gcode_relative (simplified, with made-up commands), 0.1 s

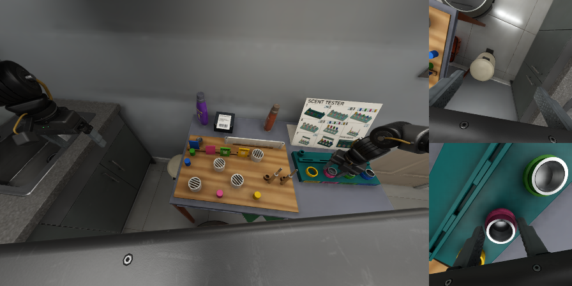R 368 -603 60, 0 0 -100, -72 -69 0, 51. L 415 395 337, 0 0 -100, 4 100 0, 110. Base. Camera 122 -6 712, 57 -4 -82, -8 -100 0

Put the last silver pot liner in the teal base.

T1 G91 G1 X-0.4 Y0.0 Z5.7
